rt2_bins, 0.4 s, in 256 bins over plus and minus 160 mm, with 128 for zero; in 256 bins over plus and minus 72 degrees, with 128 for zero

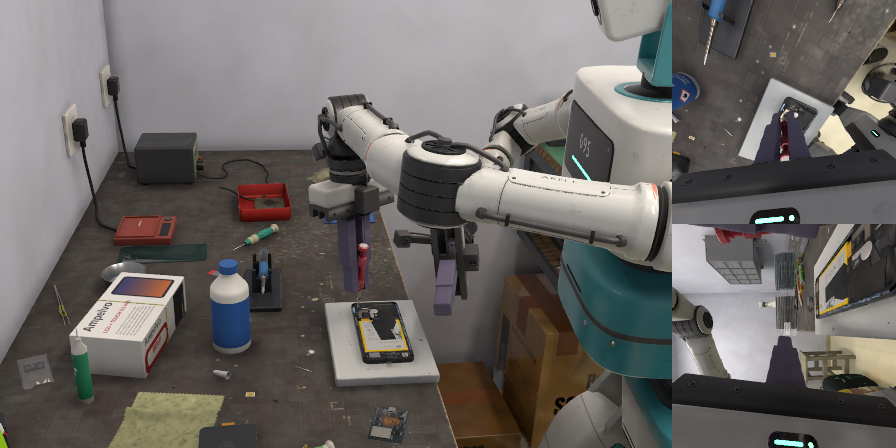R 313 -11 86, 16 99 -5, -17 -3 -99, 0. L 438 -98 74, -7 9 -99, -75 -67 -1, 11. Base. Camera 432 973 646, 3 -91 -41, -100 -4 1

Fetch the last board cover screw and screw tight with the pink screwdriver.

0 128 128 128 128 128 128 254 122 125 134 128 128 161 255 128 128 128
